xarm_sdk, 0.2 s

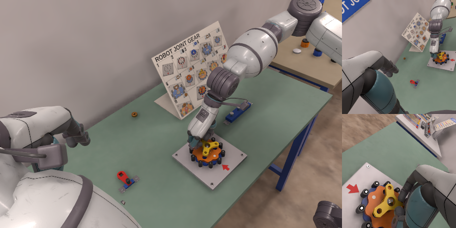R 675 113 63, 8 -9 -99, 29 95 -6, 0, tips 24 37 135, 27 72 135, 7 45 127. L 669 560 479, 0 0 -100, -61 79 0, 119, tips 21 14 152, 30 -130 154, 6 -130 154. Base. Camera 380 644 820, 45 -56 -70, -83 -55 -9
right.set_servo_cartesian([675.2, 112.7, 62.5, -176.4, 5.6, 163.4])
right.set_gripper_position(3)
right.move_thumb(24.2, 37.4, 134.5)
right.move_index(27.3, 71.9, 134.5)
right.move_middle(7.4, 44.7, 127.4)
left.set_servo_cartesian([669.4, 560.4, 478.5, 179.8, 0.2, -142.1])
left.set_gripper_position(850)
left.move_thumb(21.4, 13.5, 151.9)
left.move_index(29.9, -129.6, 153.6)
left.move_middle(5.8, -130.1, 154.5)
base.move(0.0, 0.0, 0.0)

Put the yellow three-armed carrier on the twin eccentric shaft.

right.set_servo_cartesian([674.6, 112.6, 61.7, -173.8, 3.8, 162.9])
right.set_gripper_position(0)
right.move_thumb(25.5, 52.6, 126.6)
right.move_index(29.3, 59.8, 128.0)
right.move_middle(7.4, 49.6, 131.8)
left.set_servo_cartesian([669.3, 560.2, 478.7, 179.8, 0.2, -142.1])
base.move(-0.1, 0.0, 0.0)
